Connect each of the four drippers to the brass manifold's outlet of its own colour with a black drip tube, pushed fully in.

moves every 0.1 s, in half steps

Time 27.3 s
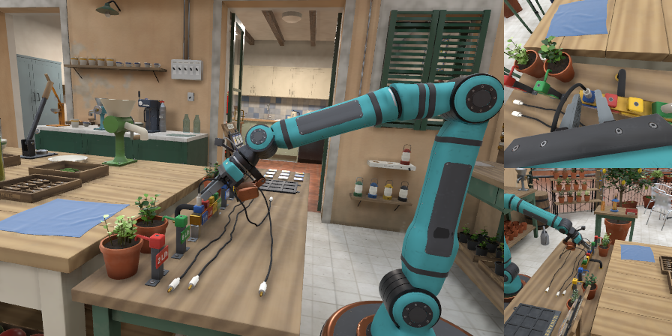C512 R469569453431571486480500598026

R577438534520486482500
R587432543526482475500
R590434554530478470500
R591440562529476468500
R590446567531476468500
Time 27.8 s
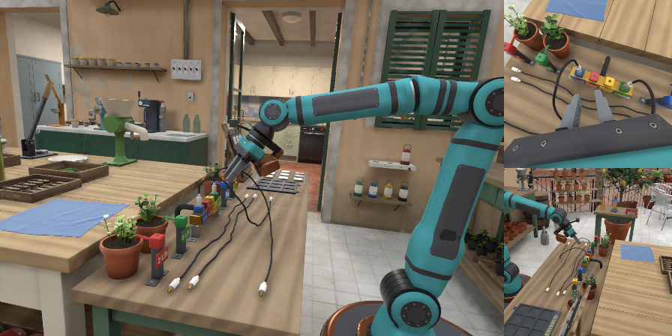C512 R486557463446584491465488593026

R588450575531476466500
R584456581532476468497
R581464589532476468500
R576472594532476467500
R572482600532476468500
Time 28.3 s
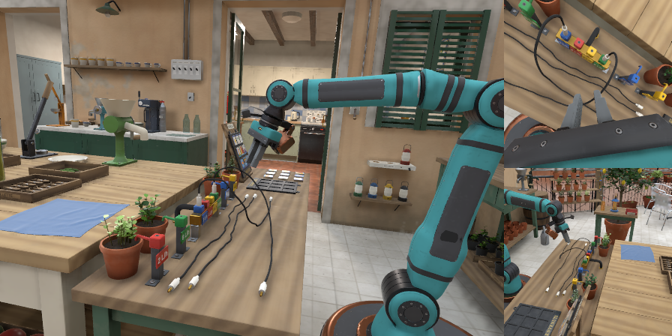C512 R502549480466594503446478581023

R564490606532476468500
R557500610532476468500
R548510615533476467500
R541520619533476468500
R533528619532478467500
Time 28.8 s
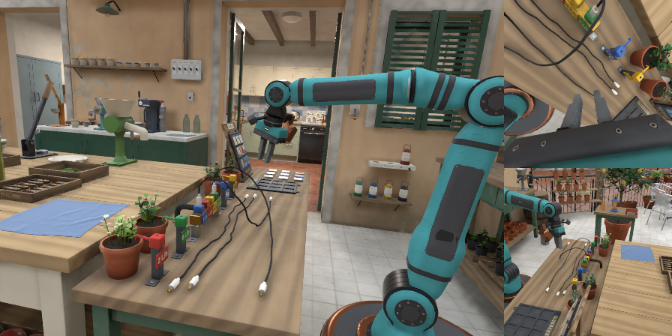C512 R512550503485597520429475565023

R525538618532476467500
R513548616532476467500
R506556613534476468500
R499564612532476470500
R493570607533476469500
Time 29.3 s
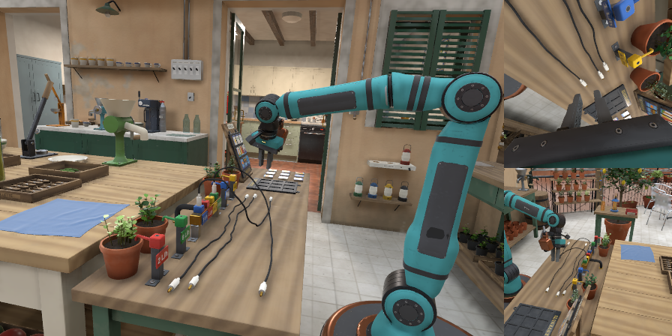C512 R514561526501592540414481548023

R486576603533476469500
R480582596533474469500
R476586589532474469500
R474590578531476470500
R475586565528478473500
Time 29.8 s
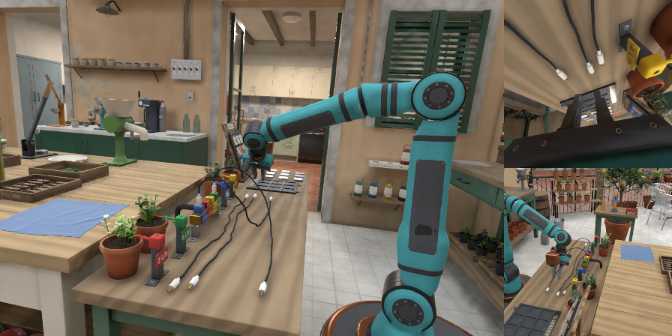C512 R510578545512579560405492529023

R479578547524482477500
R486562531518486482500
R492546517513490488500
R497528507
R498514502505496497500
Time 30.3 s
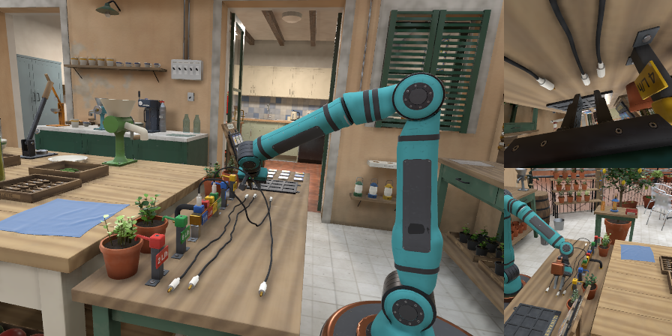C512 R508589551515571569402500521023

hold
hold
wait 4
R504496497
hold
hold
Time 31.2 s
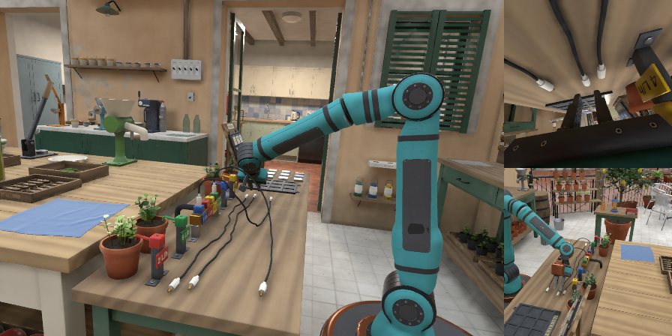C512 R508589551514570570402500520023

R502498498
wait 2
R500508498498500500500
R500522500498498500500
R500534500
R502536500
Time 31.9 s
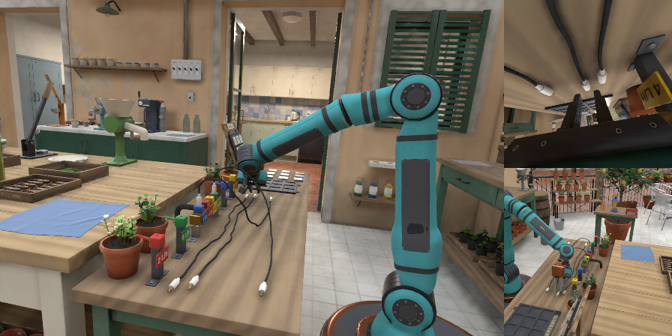C512 R507593551514571569402500520023

R502530498
R502520498
R502512498
hold
hold
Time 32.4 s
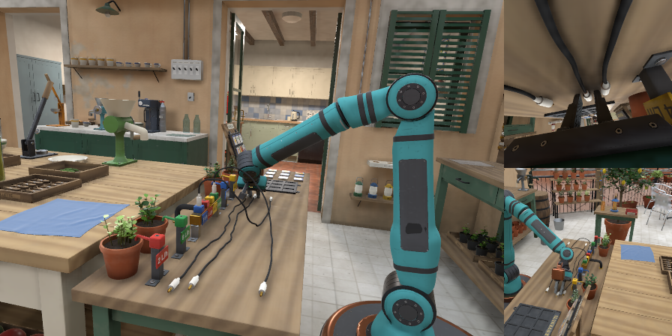C512 R507597551514571569402500519023

hold
R502496500500500500477
hold
hold
R502498498
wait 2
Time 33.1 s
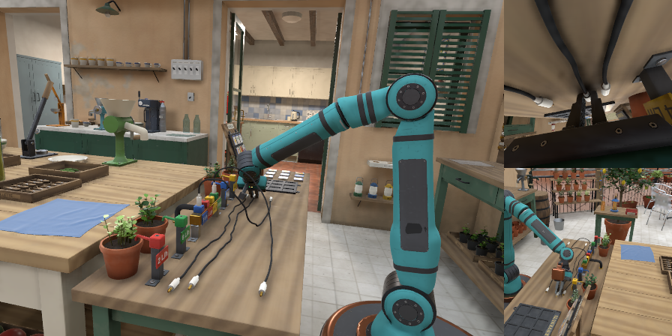C512 R507597551514571569402500519012

hold
R503484495499494496500
R507466493496486491500
R515442481494468481500
R523426470491452471500
R531416456489436463500
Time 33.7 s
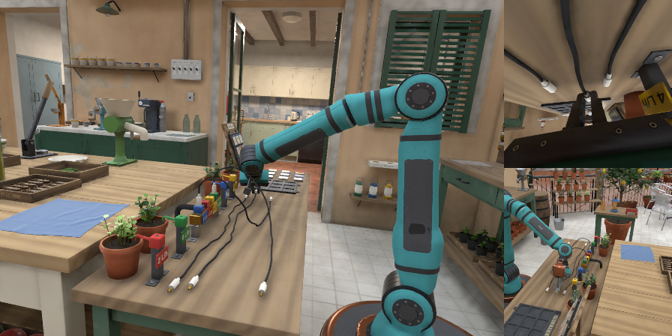C512 R509590549510572569401510505012

R536412448488428457500
R535414441490424456500
R534418436493422454500
R531422432494422455500
R530426428497420455500
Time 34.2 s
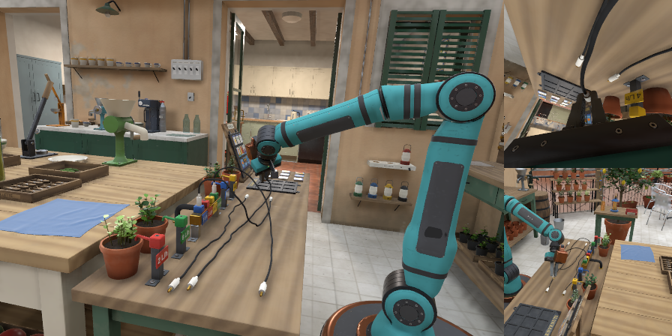C512 R516574537498575566419538454012

R524428424499420458500
R522432424501420458500
R516436421503420458500
R512442417505420458500
R505446415509420458500
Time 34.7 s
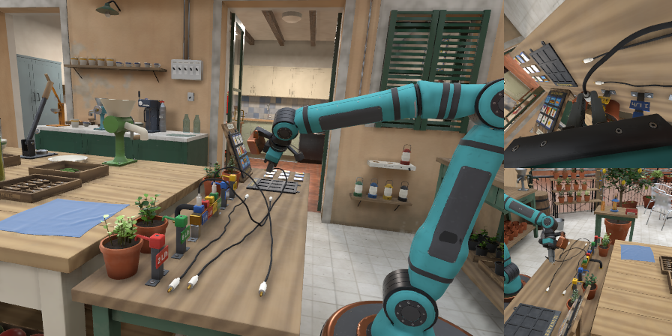C512 R519560521485577562470556423012

R499450413510418460500
R491456412512418461500
R485462411514418461500
R475470409516420463500
R466476410518420463500
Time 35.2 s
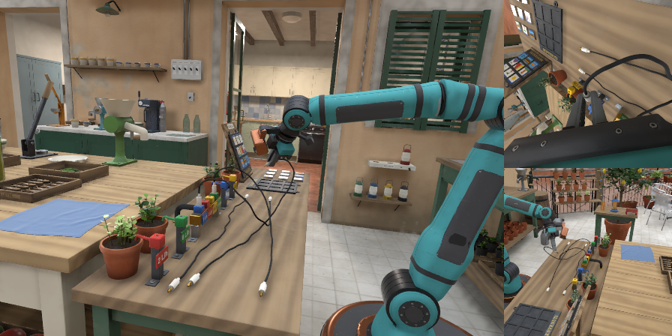C512 R517552503472578557532563429012

R459484411520418465500
R452492413522418467500
R446498414526418469500
R439506418528420468500
R431512421531420469500
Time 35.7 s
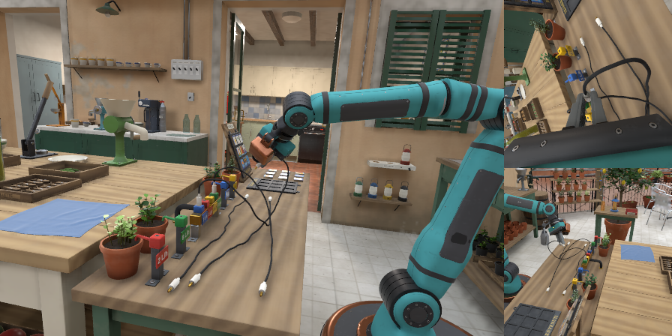C512 R508550485460577550576558472012

R426518427532420471500
R423524430533420473500
R422526434535420474500
R419532439538420475500
R416534446540422476500
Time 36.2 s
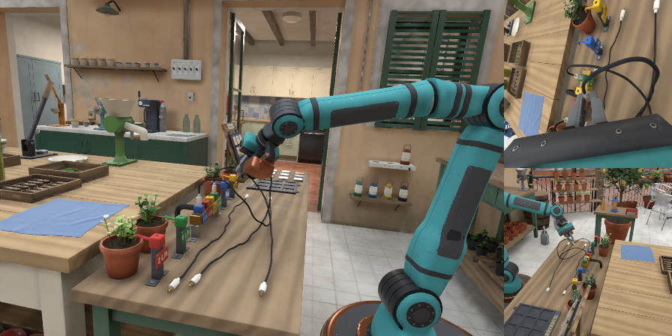C512 R492555471449574543586541532012

R415538453542424479500
R417540461542428481500
R424540469539434483500
R432536478536442486500
R445528488530452488500
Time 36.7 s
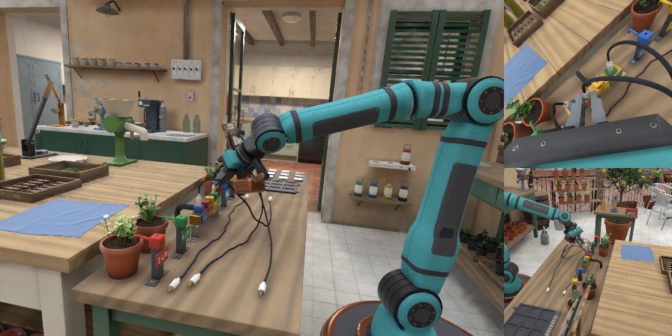C512 R475563463439571535562514578012

R458520495524462491500
R470514499518472495500
R479510501512480497500
R488506502
hold
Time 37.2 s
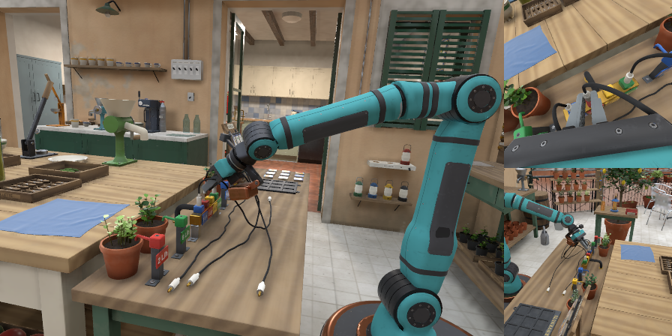C512 R468567463435569532545501589012

hold
hold
hold
R502498499502500499500
R502500499
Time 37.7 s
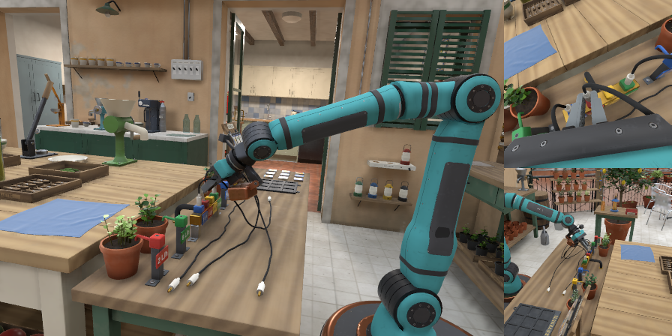C512 R468567463435569532544501590012

R501504502
R501510502500498500500
R501516502
R501520502
R501522502
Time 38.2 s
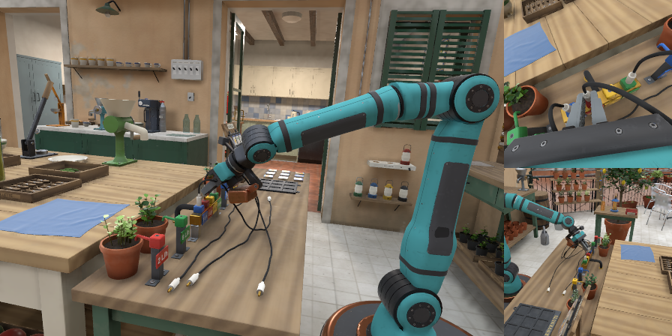C512 R467570463435569531544500590012

R503526501
R502532499
R502540499
R502544499
R500548500
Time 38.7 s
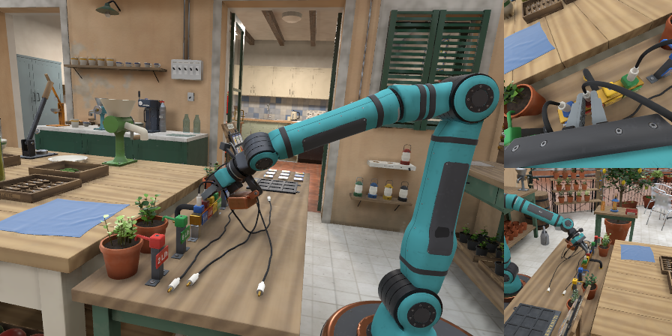C512 R468573463433567532543500590012

R502540499498500492500
R502532499
R503520501
R503506501
R503496501
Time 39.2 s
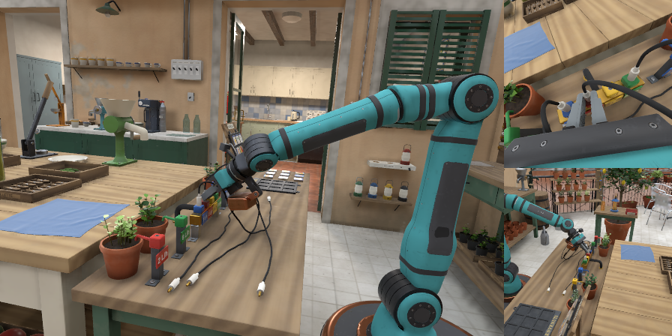C512 R467574463433567532543500590012

R502490499
hold
hold
hold
R504490498501500502514
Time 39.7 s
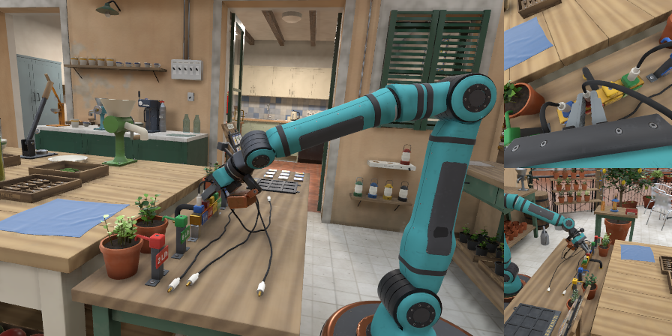C512 R467574463436570532544499590012

hold
hold
hold
R503498501
R510488497498500501500
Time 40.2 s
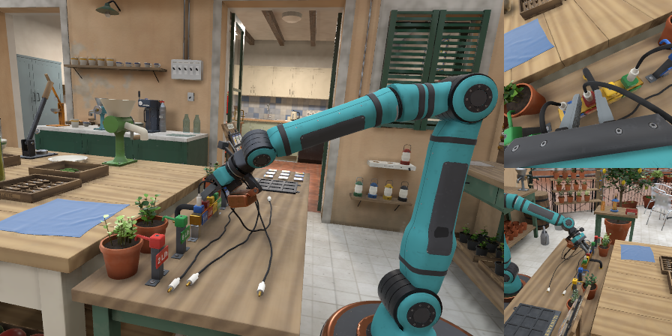C512 R468573463436570532544499590026

R520476490497502499500
R536454478489508496500
R550438465482512491500
R556424454473518487500
R557420450467522484500
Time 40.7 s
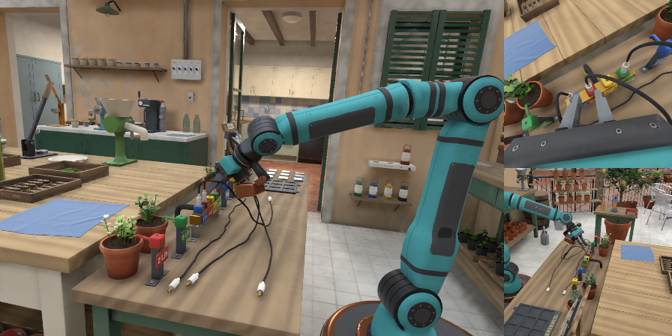C512 R474564459440574529549505587026

R554422445462524482500
R553424440463524481500
R551426432463524481500
R547428429463524483497
R543432423462526481500
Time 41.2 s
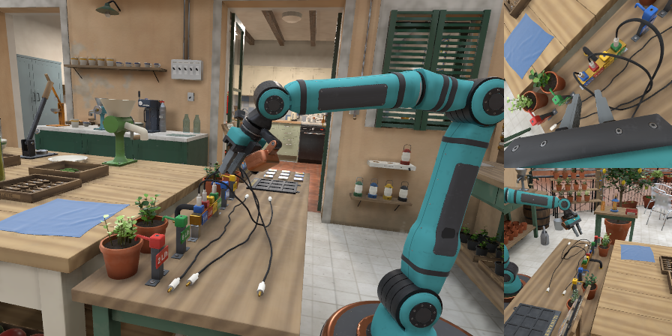C512 R485549446454587518564519574023

R539438416462526480500
R532446412462526481500
R526456403461524483500
R517472398462524483500
R507486394462524481500
